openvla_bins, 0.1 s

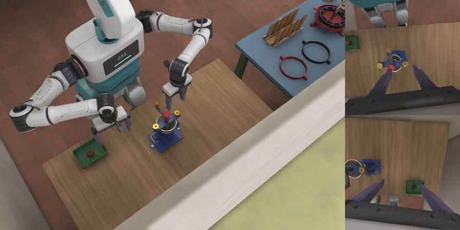R -252 87 1374, -4 49 87, -85 44 -29, 128. L 14 -58 1459, -4 49 87, 75 -56 36, 74. Base. Camera 1546, 4 -49 -87

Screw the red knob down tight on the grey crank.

128 128 128 128 128 128 255 141 117 133 129 122 119 177 128 128 128
